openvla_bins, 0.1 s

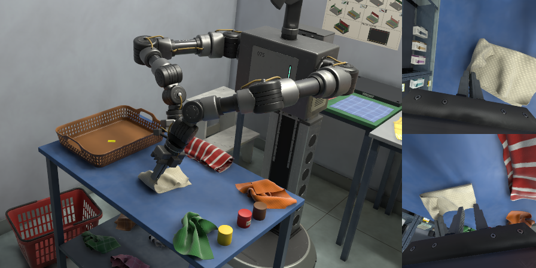R -87 63 1714, 7 100 3, 87 -8 49, 22. L -160 149 1603, -50 78 36, 66 8 74, 4. Base. Camera 947, 7 -88 -47

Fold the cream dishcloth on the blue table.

121 124 132 121 105 125 51 131 124 128 130 130 128 0 128 128 128
